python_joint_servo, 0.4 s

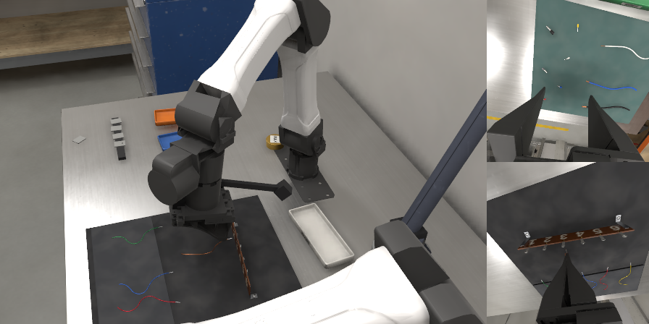R joints 37 10 108 57 94 41, 288 -109 54, 11 -2 -99, 7 100 -1, 0. L joints 0 29 73 83 89 0, 397 296 105, -8 -3 -100, 0 100 -3, 75. Camera 433 492 697, -23 -76 -61, -96 29 0
right.servo_j([0.645, 0.181, 1.883, 1.002, 1.647, 0.708])
right.gripper.move(0.000)
left.servo_j([0.000, 0.507, 1.267, 1.446, 1.545, -0.004])
left.gripper.move(0.075)

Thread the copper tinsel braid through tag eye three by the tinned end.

right.servo_j([0.656, 0.172, 1.883, 1.022, 1.647, 0.708])
